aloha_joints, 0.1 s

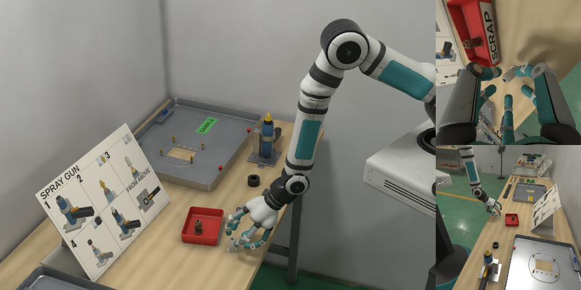R joints -49 52 120 0 -30 -113, 417 418 57, 39 46 -80, -90 35 -24, 52, tips 0 -33 146, 31 -10 147, 20 28 146, -20 28 146, -31 -10 147. Torso joints 851. Camera -487 1318 1191, 62 -57 -54, -67 -74 -1
[-0.861, 0.912, 2.098, -0.009, -0.522, -1.973, 0.33, 0.000, -0.033, 0.146, 0.031, -0.010, 0.147, 0.020, 0.028, 0.146, -0.020, 0.028, 0.146, -0.031, -0.010, 0.147, 0.851]

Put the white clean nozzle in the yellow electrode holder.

[-0.861, 0.963, 2.046, -0.009, -0.522, -1.973, 0.26, 0.000, -0.027, 0.146, 0.025, -0.008, 0.147, 0.016, 0.022, 0.146, -0.016, 0.022, 0.146, -0.025, -0.009, 0.147, 0.851]
